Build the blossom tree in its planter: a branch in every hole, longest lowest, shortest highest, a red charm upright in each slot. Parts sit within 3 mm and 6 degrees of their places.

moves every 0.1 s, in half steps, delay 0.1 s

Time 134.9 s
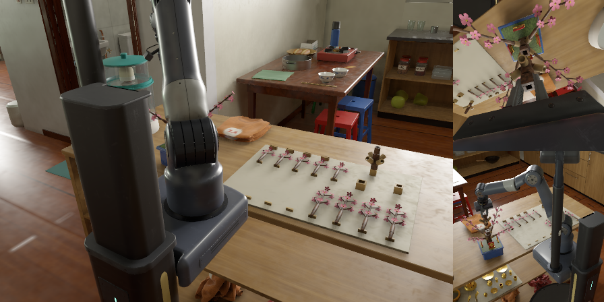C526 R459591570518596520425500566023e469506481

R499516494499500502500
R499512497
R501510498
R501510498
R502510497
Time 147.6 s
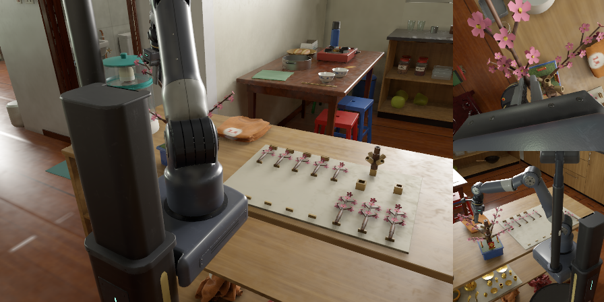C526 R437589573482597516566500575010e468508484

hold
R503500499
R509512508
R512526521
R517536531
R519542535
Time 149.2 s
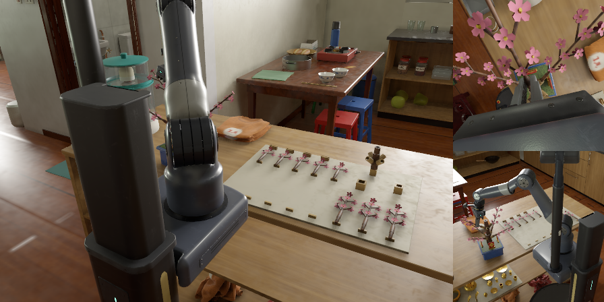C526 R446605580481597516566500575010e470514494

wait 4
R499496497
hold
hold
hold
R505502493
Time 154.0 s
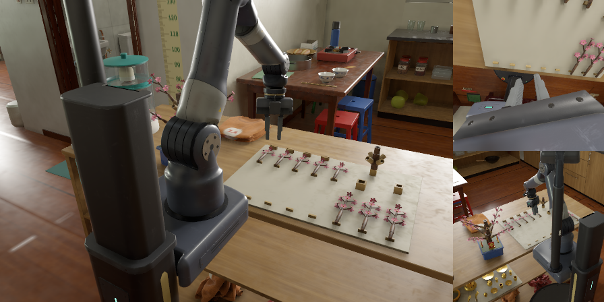C526 R539621508497597477599501489025e502504472

R589564431484528501500
R589562431486526503500
R592562427488526504500
R592560427489524502500
R591560429489522502500
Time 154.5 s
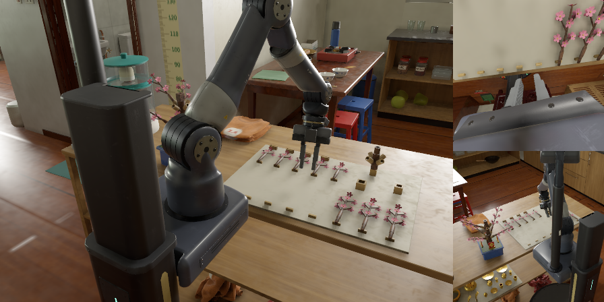C526 R564638489486593466593501463025e526517476

R587556434491518503500
R579550438492516502500
R559534453494510501500
R538522470497506501500
R517512485
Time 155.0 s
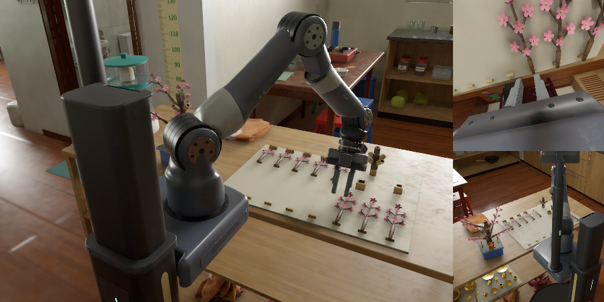C526 R584651473478590463587501450025e546533472

hold
hold
hold
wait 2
R499500502
hold
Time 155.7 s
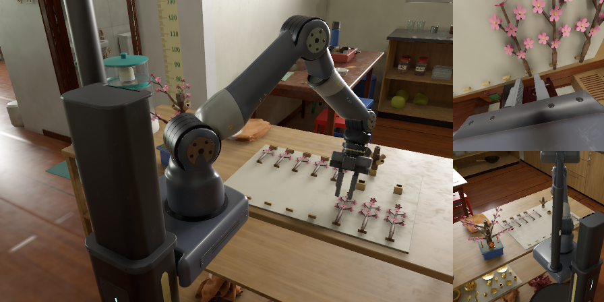C526 R585652472478590462586500449025e547534471

hold
hold
R495516494
R491532489
R490542486
R492542487
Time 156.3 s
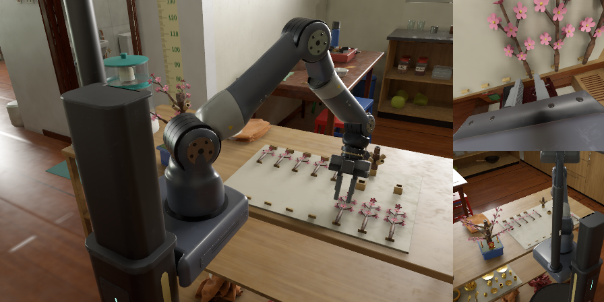C526 R584656471478590462586500449025e549536471

R496538492
R498530496500500500500
R498526499
R498522499
R498512499
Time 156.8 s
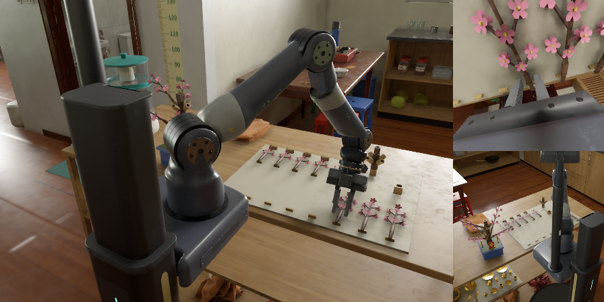C526 R583665469477590462586500449025e552543472

hold
R498500499
R498500499500500500475
hold
hold
hold
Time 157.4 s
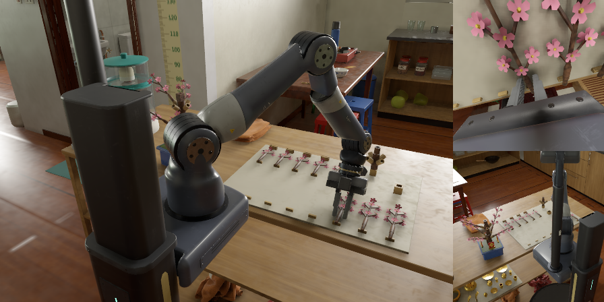C526 R583667469477590462586500449020e553544473

hold
hold
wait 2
R498478499
R494458501500498500500
R483448515501488498500
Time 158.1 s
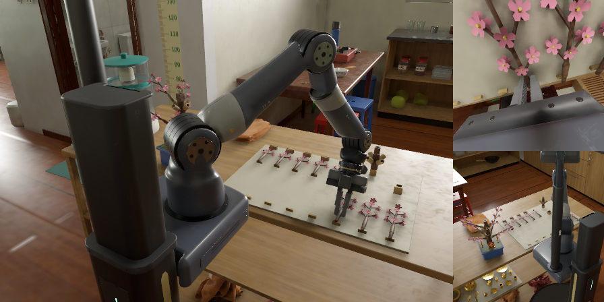C526 R583664469478590462586500450010e552543472

R467448531501474498500
R446442550504460498500
R432438567506446499500
R429438570507432500500
R433442568509422501500
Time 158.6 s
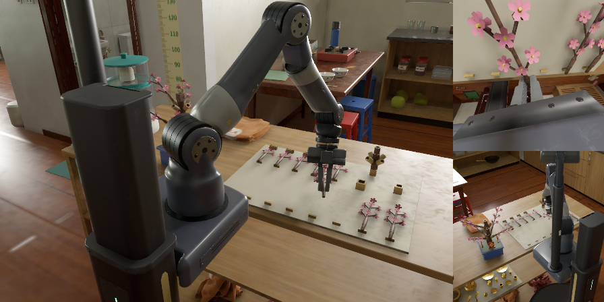C526 R570649482494591460599500484010e537527478

R440448563509420501500
R446454557510420502500
R448456554509418504500
R452458552508418506500
R452460552507418507500
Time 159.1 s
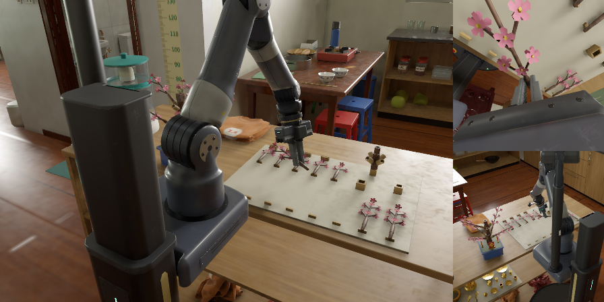C526 R555635499519594473581500558010e514511478

R452462552507418507500
R453462550506418509500
R453464547503418509500
R453464547502418511500
R451464546500418510500
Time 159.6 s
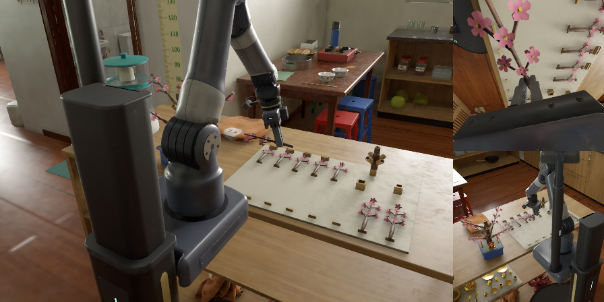C526 R541625513523597496515501599010e500503471

R452464545500418510500
R452464545498416510500
R453464543496418509500
R453466543494418508500
R453466540494418508500
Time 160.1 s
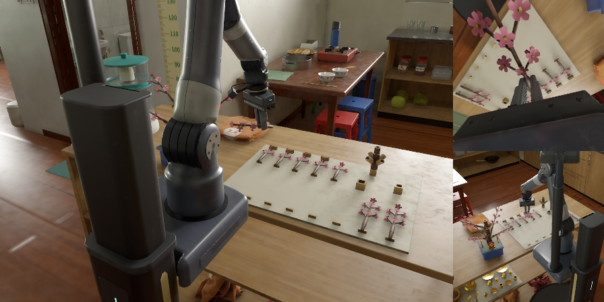C526 R528615526512599508441501580010e493500466

R454466539493416507500
R452466537492416504500
R452466537491418503500
R454468539491418503500
R454470539492418502500
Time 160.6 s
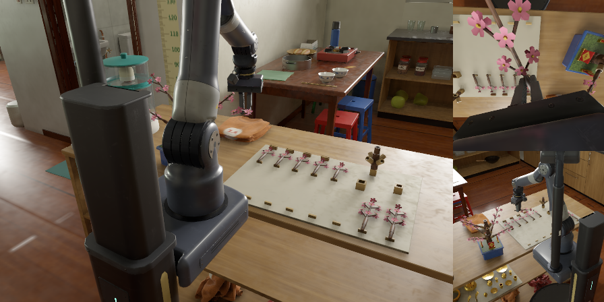C526 R515606537501600505401501514010e490500468

R453468540491418499500
R453468540491418496500
R454470541491418496500
R453470543493416495500
R451472546495416494500
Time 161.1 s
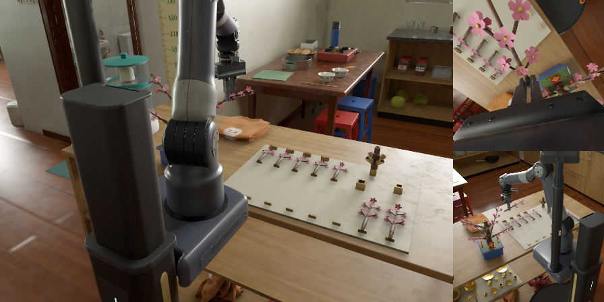C526 R502598549503600496421500439010e487503475

R448472547496418492500
R449474550497418491500
R448476551497418491500
R445480555498420492500
R439480560501418491500
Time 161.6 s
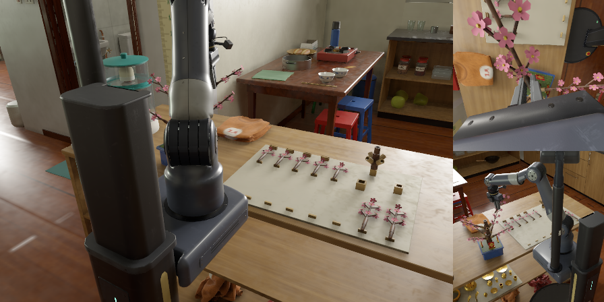C526 R487591564514599498487500401010e480506483

R434482564502416490500
R429486568504418491500
R428492572506424492500
R428498569506432495500
R444502553505452496500
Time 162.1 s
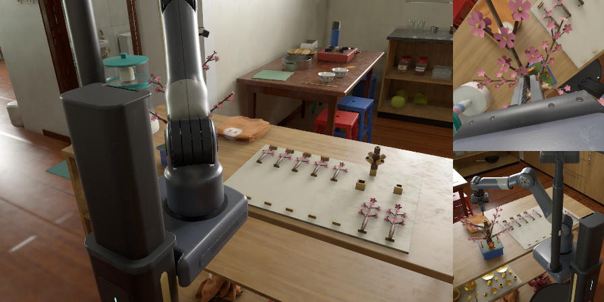C526 R468588583518598513560499420010e471512492

R464504534504470498500
R484502516503486499500
hold
R501498498502500501500
hold
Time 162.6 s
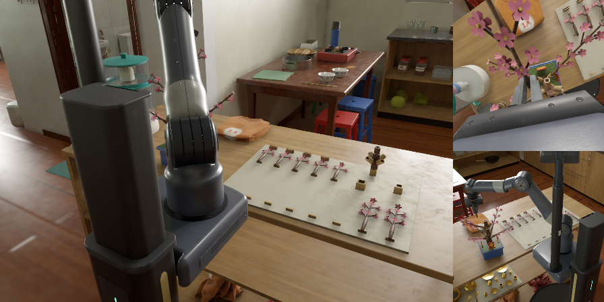C526 R461589590517597518575500433010e468517497

hold
hold
hold
R502496497
R503496495
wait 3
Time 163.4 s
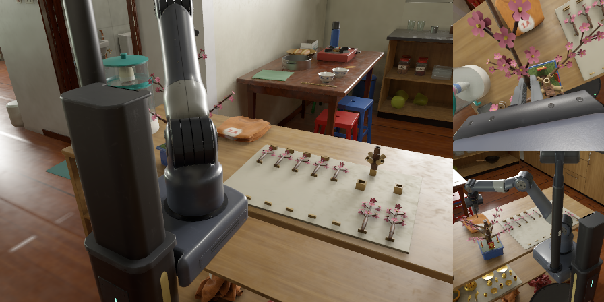C526 R461588590516597518575500433010e468516497

R510510492
R522524486499500497500
R532536481
R536542479499500497500
R532536481499498497500
R525528485
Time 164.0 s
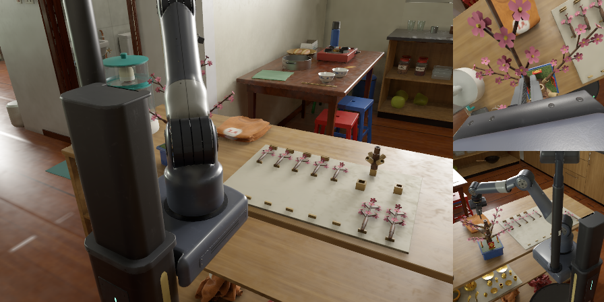C526 R466595587518597518574499433010e470515495

R510520485501500498500
R497514486
R490510486
R490512486
R492512487
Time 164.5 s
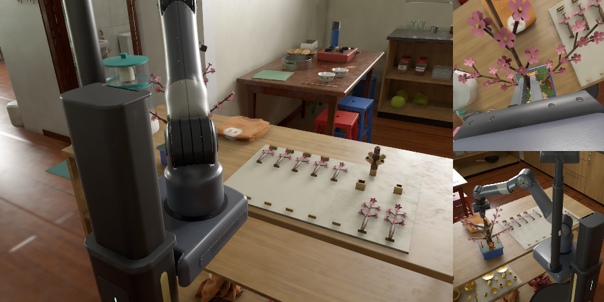C526 R469602583519596518575498434010e470514494

R492510487
R495506489
hold
hold
R501498498
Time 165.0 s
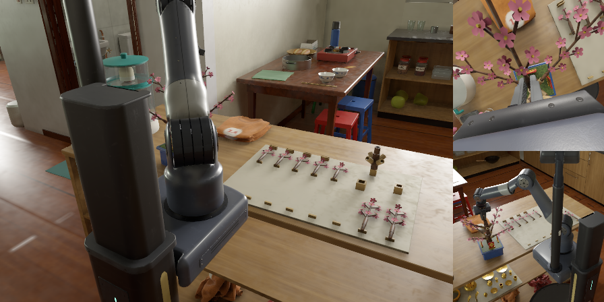C526 R467604581519596518575498434010e470513493

hold
R499502494
R496506492
R494508491
R496506492
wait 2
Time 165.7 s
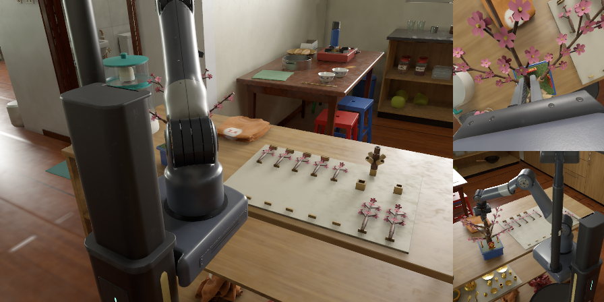C526 R466606580519596518575497434010e469513493

hold
R501500496500500500515
hold
hold
hold
hold
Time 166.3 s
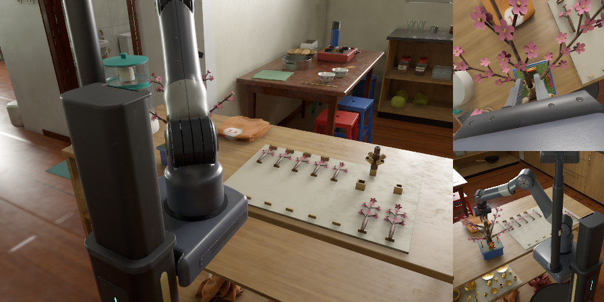C526 R466606579519596518575497434025e469513493

hold
R498478496
R494458491
R497448483500504500500
R506450477499508502500
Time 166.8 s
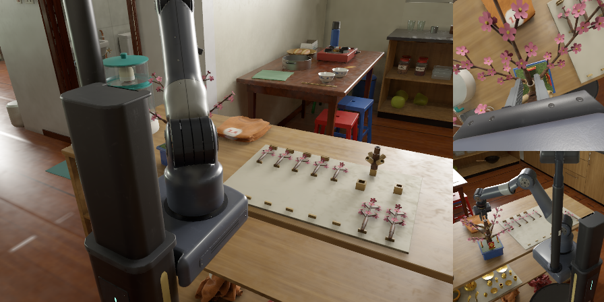C526 R465602579519596518575497434025e469512491

R536458459498524503500
R569472438497542505500
R588482425495558507500
R592488423495568507500
R582498430495574507500
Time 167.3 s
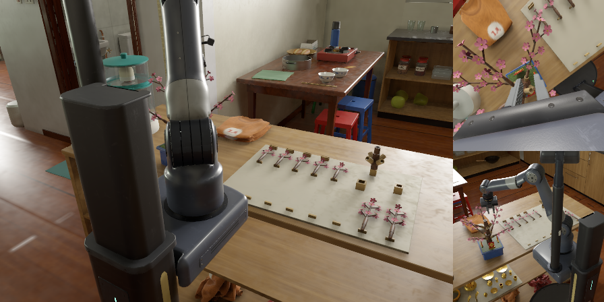C526 R478592566520597510551498414025e475505481

R571508440496578509500
R564516442498582510500
R559518446500582510500
R556520451502580508500
R553522454502578508500
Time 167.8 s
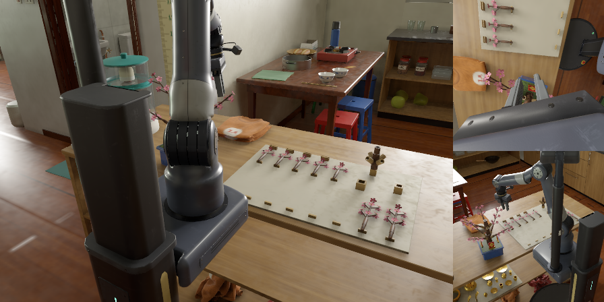C526 R496594550514599496486498401025e483502474

R552522456504580508500
R551522458507582507500
R550522459508580506500
R550524459507578505500
R550524459508580503500
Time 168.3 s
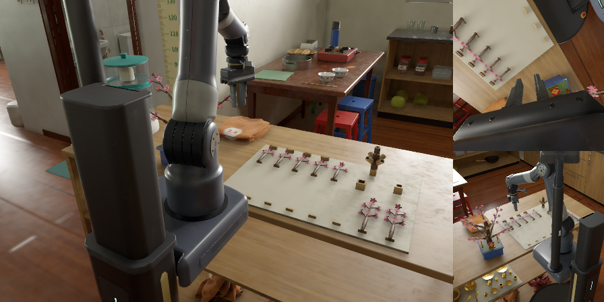C526 R512601537501600496417498445025e489501470

R549524464509580501500
R551526462509580501500
R551526462510580500500
R551526462509582497500
R551526462508578496500
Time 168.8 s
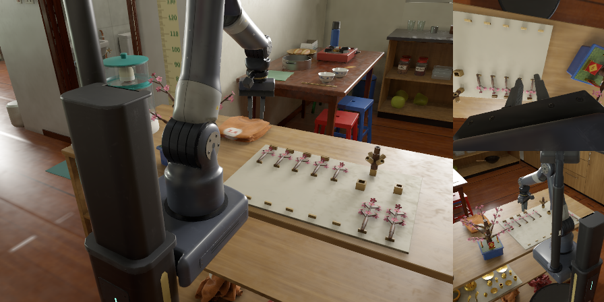C526 R526609527499600505402498519025e493500464

R552526463508580496500
R553526462507582493500
R553528459506582492500
R553528459506578492500
R554528457504580491500
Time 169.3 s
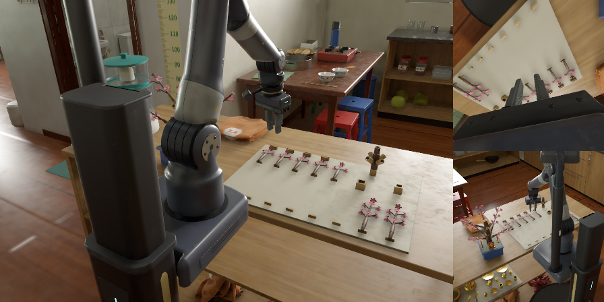C526 R540616516510599508443499582025e497500462

R554528457501582491500
R555528455501580491500
R557530452500580490500
R557530449497582491500
R556530451497580491500
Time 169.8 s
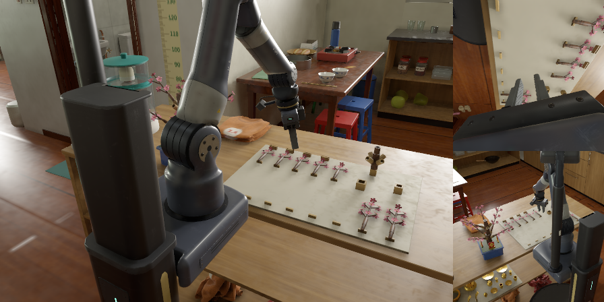C526 R555625504522598497516499599025e505503466

R557532449494582491500
R556532447493580493500
R558532445493580493500
R559532443492580494500
R560534444491580496500
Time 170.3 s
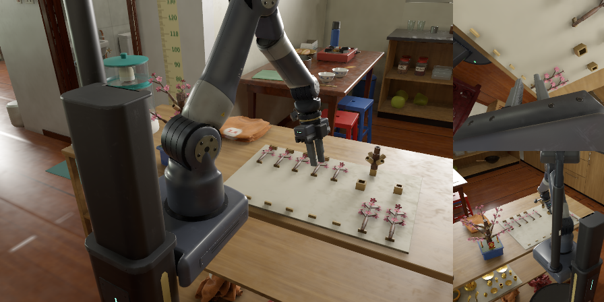C526 R571634490518595475581500559025e519511472

R561536443491580496500
R566540436490582498500
R569542436490578500500
R572542435492574502500
R567538442493564503500
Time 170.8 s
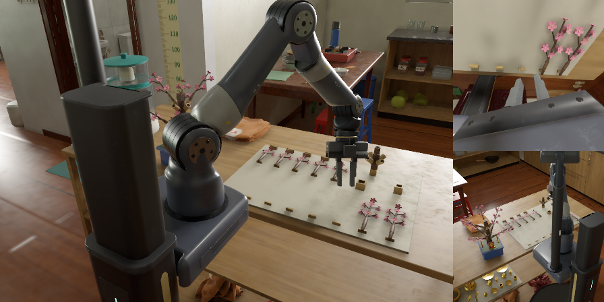C526 R589645473494592461599500485025e542528471

R552530453494546501500
R533520469497526501500
R515508486498510499500
hold
hold
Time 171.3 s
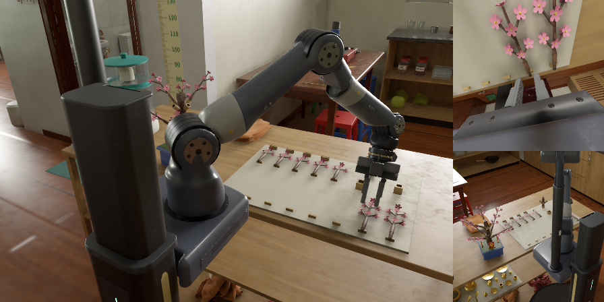C526 R601652463477590462586500450025e555542465

R497498501500500500500
hold
R497508498
R493524493
R491536489
